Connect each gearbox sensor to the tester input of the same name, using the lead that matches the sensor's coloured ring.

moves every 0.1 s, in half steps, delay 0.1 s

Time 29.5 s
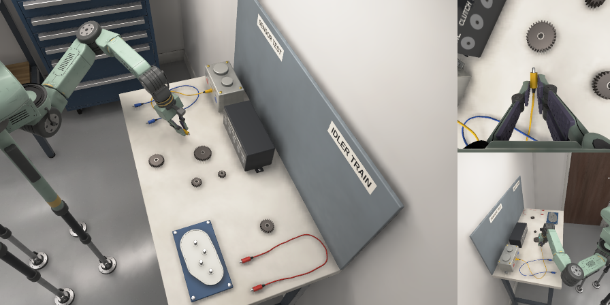C555 R462752450536593497442520421013e377702517

R524482472493472476500
R530486466492472477500
R533488463488474479500
R538490460483472482500
R542492458481472486500e542508480
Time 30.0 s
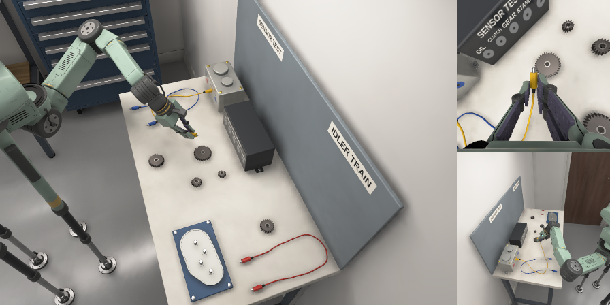C555 R470748441554584501468521408013e382699513

R547494455478472488500
R552496451477472491500
R552500449477474494500
R552502449473474496500
R551504450474474498500
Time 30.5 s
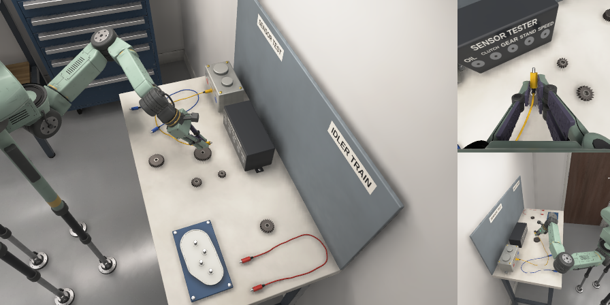C555 R483748428559580498493502400013e396702504

R551506450474474498500
R549510451474474498500
R546512457474474498500
R537510466478478500500
R529510471483480499500
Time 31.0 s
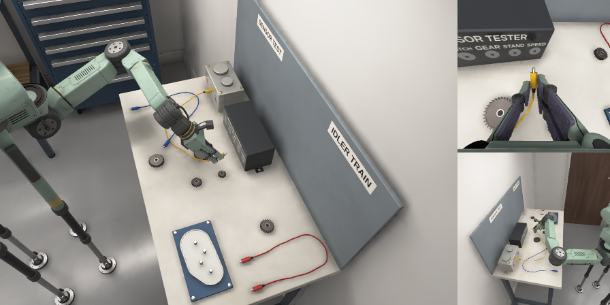C555 R496750417561579494517480403013e407708495

R518508481487486499500
R511506488490490499500
R507502496
hold
hold
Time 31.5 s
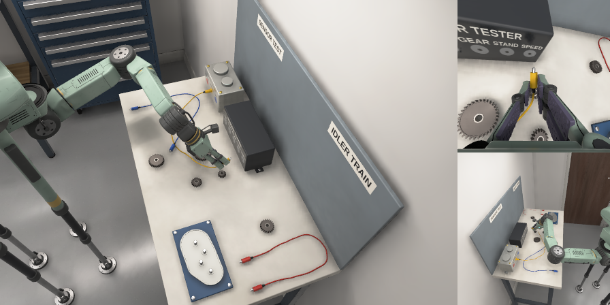C555 R499751414561579493524473407013e410709492

hold
hold
R504502502503500508500
R509504503504498517500
R514506503505498526500
R516506506507498529500
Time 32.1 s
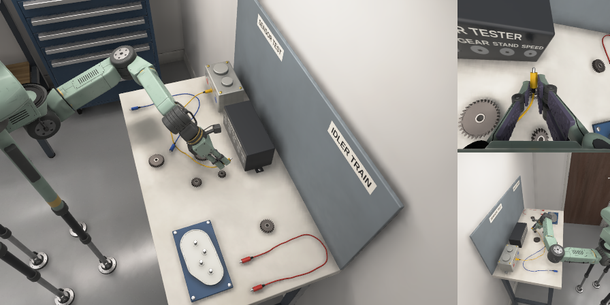C555 R500752414555583495527477406013e413709488

R518504505507498532500
R518504505507498532500
R519504504507498532500
R519502504508498531500
R519502504508500531500
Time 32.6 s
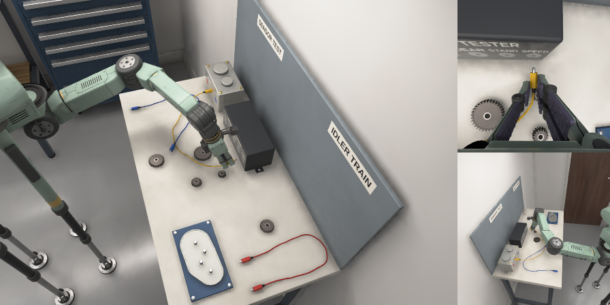C555 R505753415529596501533491406013e421708472

R519500504506500527500
R519500507504498517500
R519500507
R520500508
R520500508
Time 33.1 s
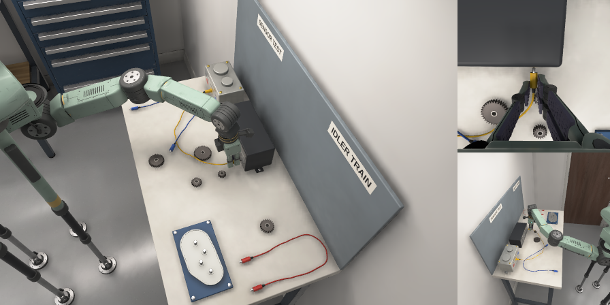C555 R510753417512599505534500406013e425708459

R519500507
R520500508
R523500509
R524502511
R521502510
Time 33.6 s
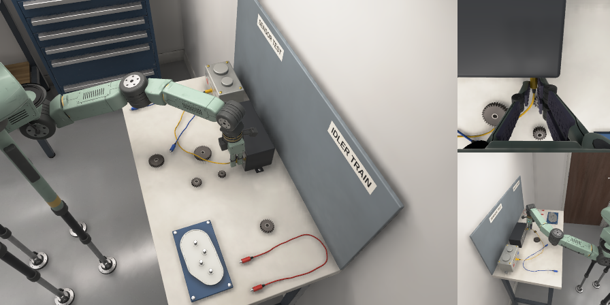C555 R512753417510599504534501406013e426709454

hold
R509502506
R502502503
R499502503
R496500501
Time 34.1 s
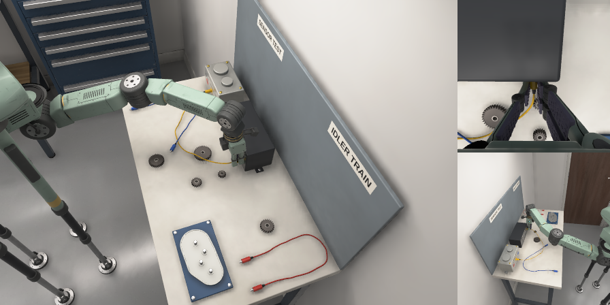C555 R512753417512599504534500406013e426709457

hold
hold
R498500501500500500510
R499500503500500500517
hold
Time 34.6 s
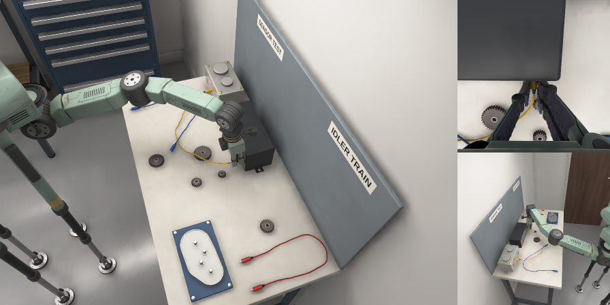C555 R512753418514599505533500406014e426709458

hold
R502500499
R499498498
R483488497500502500500
R468478495501508497500
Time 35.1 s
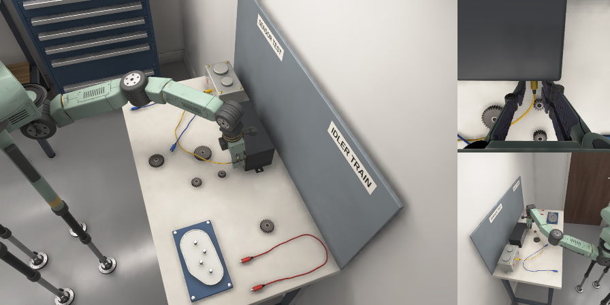C555 R512753417513599505533500406030e425708459

R456472495500528486500
R450474497501552473497
R444476506507564467497
R439478509513568465500
R432480514518568466500
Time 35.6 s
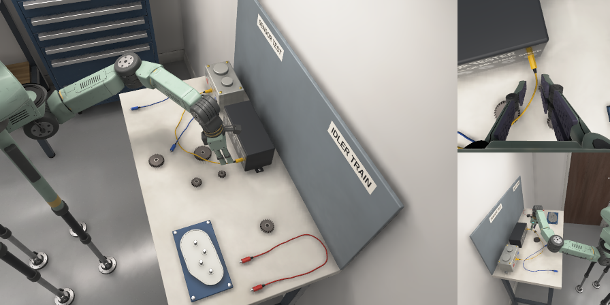C555 R499746417534594500497501400027e414703483

R427484520522568468500
R424486526527566472500e430498583
R422490530533564478500e432500571
R418494535539564483500
R413496539544564487500
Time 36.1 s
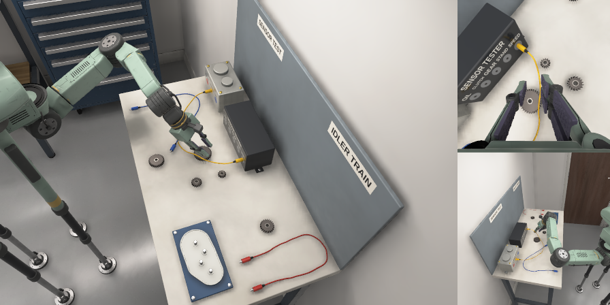C555 R480743424555583494445531423027e396702504

R412500541546564493500
R413504543548564500500
R415510542547560502500
R415512542547560502500
R425514535543556503500
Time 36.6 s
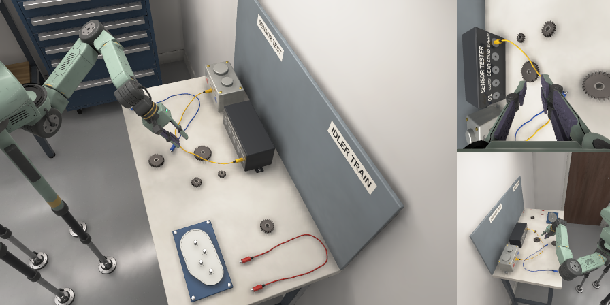C555 R456744434557582497419555482027e376699516

R438514529540552502500
R454512521531542503500
R467510515524530503500
R478508510516522502500
R484506506510516501500
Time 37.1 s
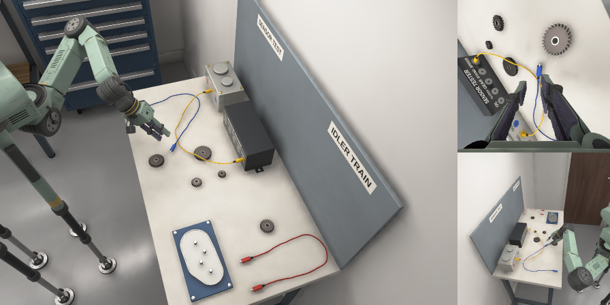C555 R443747440555584500420552530027e365699520

R491504504506508501500
hold
hold
R512506499499500510494
R522512500496502519500
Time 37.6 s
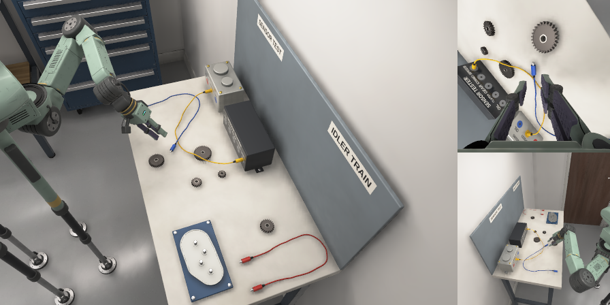C555 R441747441554584499422551536027e365699520

R532518501493502529500
R534522501493500536500
R532524501494502538500
R529526500492502539500
R523528502492502539500
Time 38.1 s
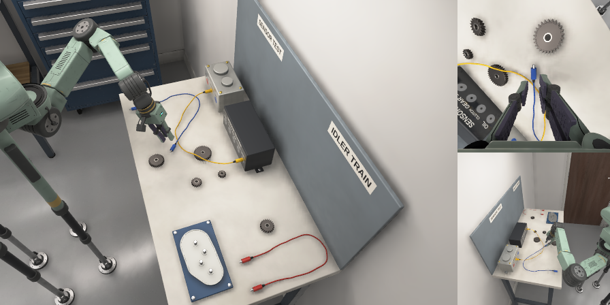C555 R449753441527596493411528536021e379702516

R520528501494502538500
R514528500493502533500
R510530501494500530500
R506528501496500519500
R502524499
